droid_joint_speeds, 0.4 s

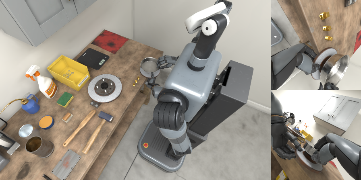R joints -38 105 -48 138 69 64 -28, 278 -278 934, 62 36 -69, 60 35 72, 9, tips 17 35 123, 25 62 125, 6 59 125, -14 62 122. L joints -28 4 -65 107 -21 -34 154, 301 -203 886, 34 -94 0, -34 -13 93, 7, tips 17 -37 123, 25 -63 124, 6 -56 125, -13 -53 121. Torso joints 730. Camera 55 490 1827, 26 -47 -84, -87 -49 0

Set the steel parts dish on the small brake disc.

[0.00, 0.00, 0.00, 0.00, 0.00, 0.00, 0.00, 0.76, 0.000, -0.007, 0.002, 0.001, 0.004, 0.000, 0.000, 0.005, 0.000, -0.001, 0.004, -0.001, 0.00, 0.00, 0.00, 0.00, 0.00, 0.00, 0.00, 1.00, 0.000, 0.000, 0.000, 0.000, 0.000, 0.000, 0.000, 0.000, 0.000, 0.000, 0.000, 0.000, 0.000]
